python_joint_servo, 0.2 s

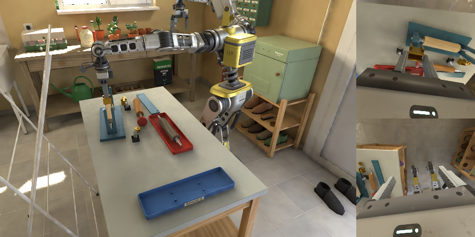R joints 126 3 -100 68 -54 96 -116, 436 31 412, 0 0 -100, 0 -100 0, 110. L joints 46 109 -69 43 115 -86 1, 105 778 245, 0 0 -100, 91 -41 0, 37. Torso joints 433. Base. Camera -908 1183 720, 66 -56 -51, -65 -76 0
right.servo_j([2.192, 0.048, -1.752, 1.179, -0.945, 1.682, -2.031])
right.gripper.move(0.110)
left.servo_j([0.799, 1.905, -1.201, 0.750, 2.000, -1.495, 0.023])
left.gripper.move(0.037)
torso.move(0.433)
base.move(0.000, 0.000, 0.000)

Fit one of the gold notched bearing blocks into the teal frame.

left.servo_j([0.814, 1.895, -1.232, 0.745, 2.007, -1.477, 0.019])
left.gripper.move(0.000)
